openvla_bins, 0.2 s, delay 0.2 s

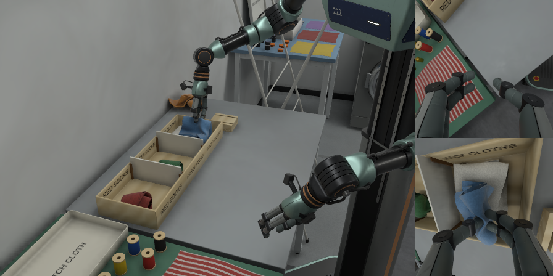R -39 -73 1536, -10 97 22, 34 -18 92, 3, tips 0 -10 144, 12 10 146, -12 11 146. L 165 226 999, -45 61 65, 85 7 53, 30, tips 0 24 146, 12 -23 147, -12 -23 147. Base. Camera 800, -1 -87 -50

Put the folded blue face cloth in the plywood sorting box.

130 131 136 141 130 123 0 128 128 128 128 128 128 128 128 128 128 128 128 128 128 128 60 128 128 128 128 128 128 128 128 128 128 128 128
